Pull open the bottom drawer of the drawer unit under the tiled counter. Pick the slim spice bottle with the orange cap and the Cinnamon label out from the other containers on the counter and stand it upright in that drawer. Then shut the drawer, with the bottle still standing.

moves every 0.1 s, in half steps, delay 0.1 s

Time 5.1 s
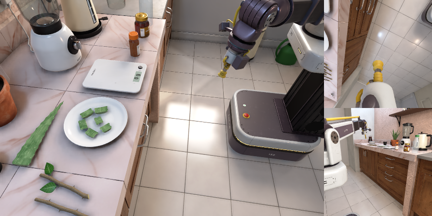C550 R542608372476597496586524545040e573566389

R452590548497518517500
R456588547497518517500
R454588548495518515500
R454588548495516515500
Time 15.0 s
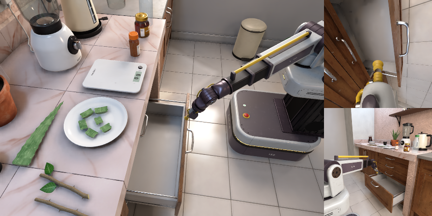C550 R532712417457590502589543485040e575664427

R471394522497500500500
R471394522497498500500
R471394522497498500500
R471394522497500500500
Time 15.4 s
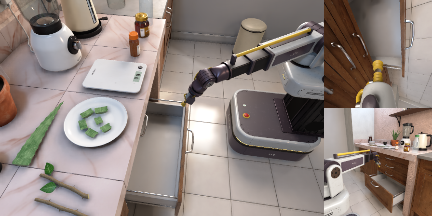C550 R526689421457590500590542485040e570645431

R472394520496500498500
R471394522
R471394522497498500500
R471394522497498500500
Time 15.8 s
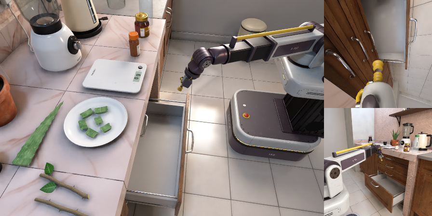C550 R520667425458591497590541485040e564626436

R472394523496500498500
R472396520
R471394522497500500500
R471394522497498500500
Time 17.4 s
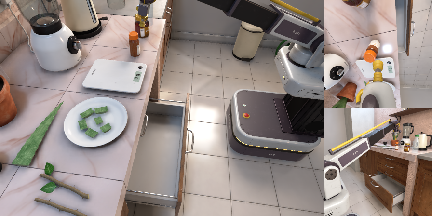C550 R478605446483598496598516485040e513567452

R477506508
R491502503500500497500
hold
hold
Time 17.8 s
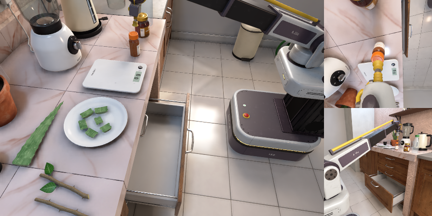C550 R474606447488599497598511485040e502567453

R495508491502500496460
R489516485502500490500
R486524485502500490500
R489526491502500493500
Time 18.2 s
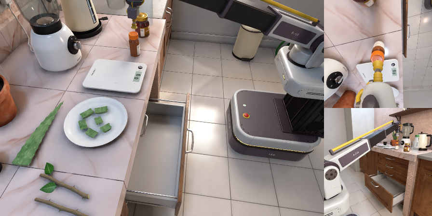C550 R472609445493600498599506485000e499569450

R495530494
R499528499
R501516501
hold
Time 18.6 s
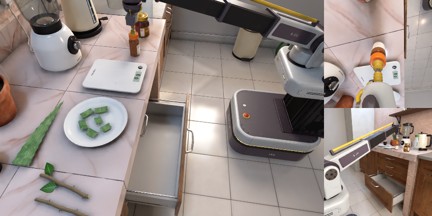C550 R471614445495600499599505485000e497574449

hold
hold
R501484499498500507500
R507464499498500513500
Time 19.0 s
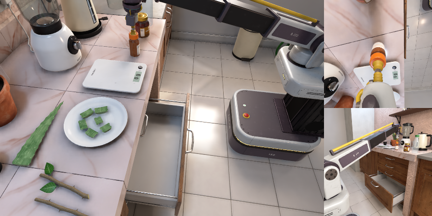C550 R471613444494600499599506485000e498573449

R524450497497500517500
R541452494495500518500
R567468490497500517500
R590482488497500514500
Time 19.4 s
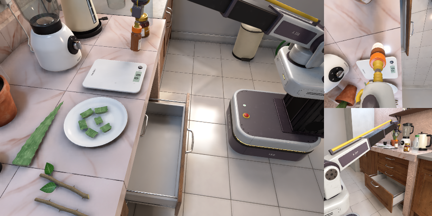C550 R479604443482598496597518485000e511566450

R605496484497500514500
R612500483497500514500
R615504483497500514500
R611516484494500514500
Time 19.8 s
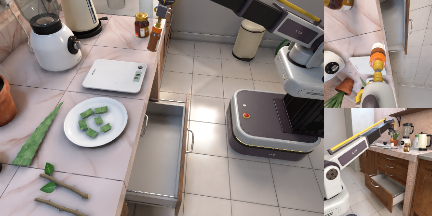C550 R502604440472596493595527484000e538569449

R601538485494500514500
R588560489497500511500
R562584494498500507500
R540600496
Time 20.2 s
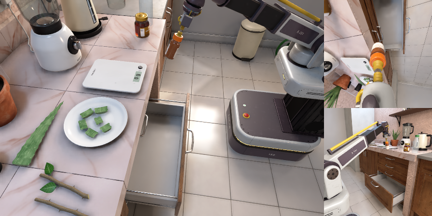C550 R520616438464593490593534483000e560581449

R517612498
R506612500
R499614501
R497614503
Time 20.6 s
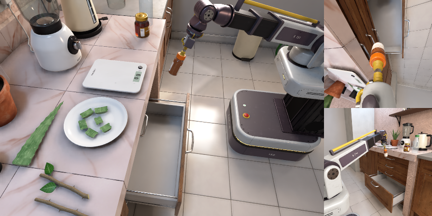C550 R522640438464593490593534483000e563602449

R497614503
R499612501
R499612501
R499612501
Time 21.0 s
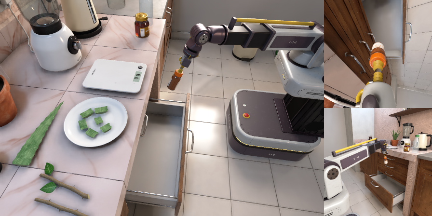C550 R522664438464593490593534483000e563622450

R499614501
R499610501
R497612503
R494612503
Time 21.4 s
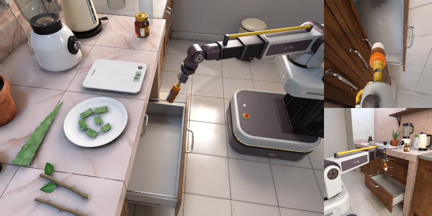C550 R521688439464593490593534483000e563643450

R491614503503500497500
R491612503503500494500
R489612502505500487500
R489612502505500482500
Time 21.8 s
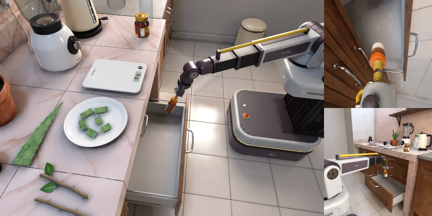C550 R519712439468594491594530484000e559662450

R484612504505500479500
R484610504505500479500
R481610504506500480500
R481612504506500480500
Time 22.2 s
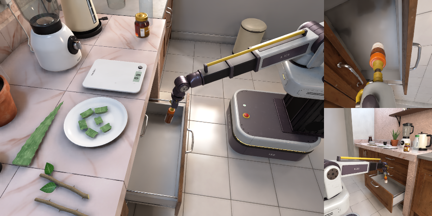C550 R516735440482598495597517485000e548681448

R483612505506500480500
R484612504505500482500
R484612504505500482500
R486610502503500483500
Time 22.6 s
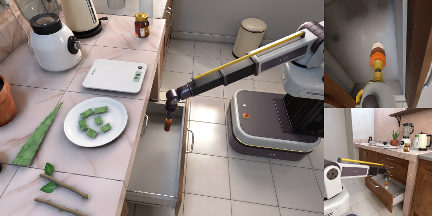C550 R512759441496600498599504485000e537702447

R490602501503500489500
R497588500
R500564500
R500546500
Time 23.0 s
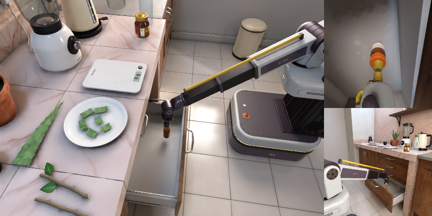C550 R511776441501600500599499486000e533716446

R500530500
R500522500
R500512500
hold
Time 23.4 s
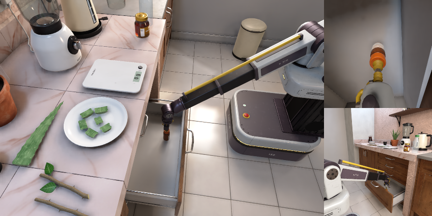C550 R511783441500600500599500486000e533723446

hold
R500502500500500500530
hold
hold
hold
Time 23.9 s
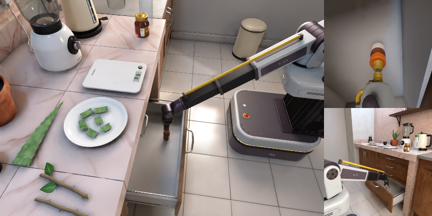C550 R511783441500600499599500486000e533723446

hold
hold
R500490500
R500472500
R503448500501500504500
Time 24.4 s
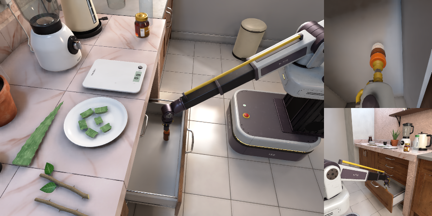C550 R511782441500600500599500486040e533721446

R510422499501500510500
R517406498502500517500
R520396498503500521500
R533398500503500524500
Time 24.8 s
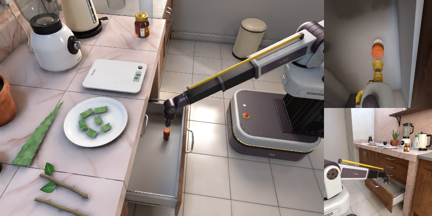C550 R513768441494600501599506486040e538710446

R552406500505500526500
R571426503505502526500
R581450504503500524500
R576472506501500518500
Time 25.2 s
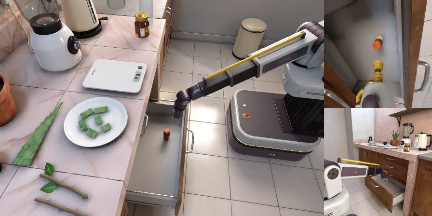C550 R525747441474597504595526486040e563692446

R561486504501500513500
R537494501501500507500
hold
hold
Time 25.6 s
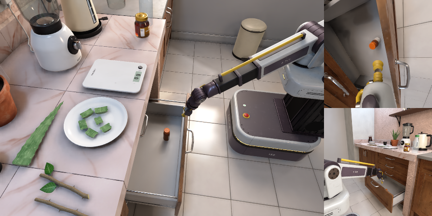C550 R536744442466594505593534486040e575690447

R499502501
hold
hold
hold
R518502499501500504500
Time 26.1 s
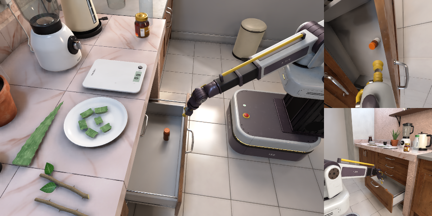C550 R536745442466594504593534486040e574690447

R538504500501500507500
R559510502502500511500
R566520504502500514500
R555538503501500513500
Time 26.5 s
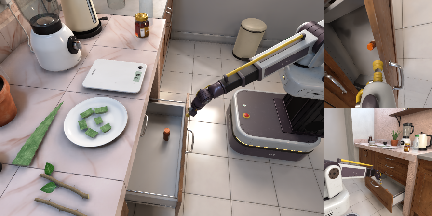C550 R544746442461592506591540487040e587693447

R532554503501500510500
R506562503501500507500
R487560504503500506500
R472542505501500504500
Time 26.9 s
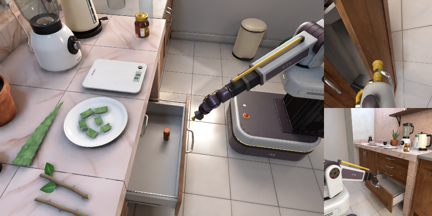C550 R550757443454589506588546487040e592704447

R463522504501500504500
R460508507500500506500
R456502508500500506500
R440498509501500507500
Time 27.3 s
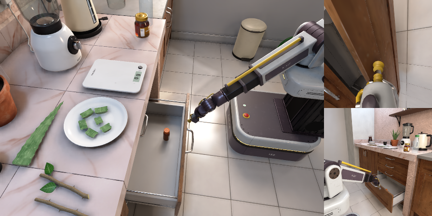C550 R544762444452587507586549487040e588707448

R420500511501500507500
R400500513501500510500
R389500516502500511500
R382500517502500511500
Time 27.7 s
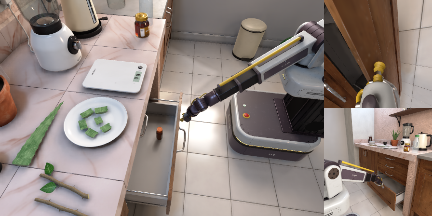C550 R527762446446584507583555487040e571710449

R382500517502500511500
R380500518501500513500
R383500518501500513500
R390500517502500511500
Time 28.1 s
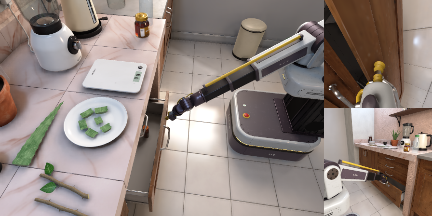C550 R503762450439579509578561488040e552713451

R403500516501500510500
R426500512501500507500
R445500508501500504500
R460500507
